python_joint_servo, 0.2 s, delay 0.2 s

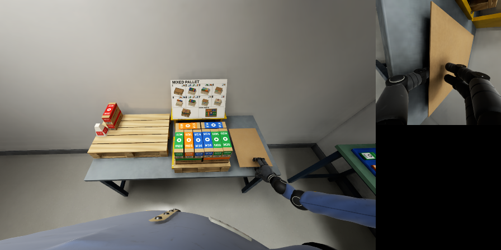R joints 51 64 -119 103 32 -26 74, 644 -411 37, 77 19 -61, 60 14 79, 28, tips 0 -26 177, 15 25 178, -15 25 178. Torso joints 902. Base. Camera 130 6 994, 63 13 -76, 20 -98 -1
arm.servo_j([0.884, 1.119, -2.079, 1.795, 0.566, -0.462, 1.293])
arm.gripper.move(0.028)
arm.move_thumb(0.000, -0.026, 0.177)
arm.move_index(0.015, 0.025, 0.178)
arm.move_middle(-0.015, 0.025, 0.178)
torso.move(0.902)
base.move(0.000, 0.000, 0.000)

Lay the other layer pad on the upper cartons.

arm.servo_j([0.878, 1.126, -2.077, 1.804, 0.589, -0.456, 1.277])
arm.gripper.move(0.013)
arm.move_thumb(0.000, -0.017, 0.177)
arm.move_index(0.015, 0.016, 0.178)
arm.move_middle(-0.015, 0.016, 0.178)
